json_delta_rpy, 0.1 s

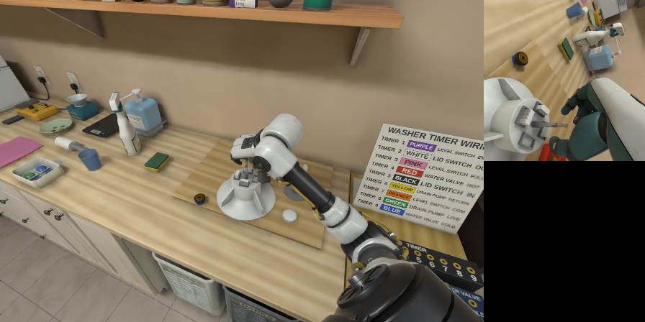R 471 -362 1091, 26 -36 -90, 81 58 1, 22, tips 15 21 124, 15 73 126, 7 43 73, -10 42 64, -21 39 59. Base. Head -35 40. Camera 62 -54 1537, 63 -44 -65, -57 -82 0

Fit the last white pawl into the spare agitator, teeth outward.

{"arm": {"position": {"x": 5.2, "y": -19.3, "z": 6.4}, "rotation": {"roll": 1.6, "pitch": 1.2, "yaw": -4.8}, "grip": 0.23, "ring": {"ring_x": -0.2, "ring_y": -1.4, "ring_z": 0.9}}}
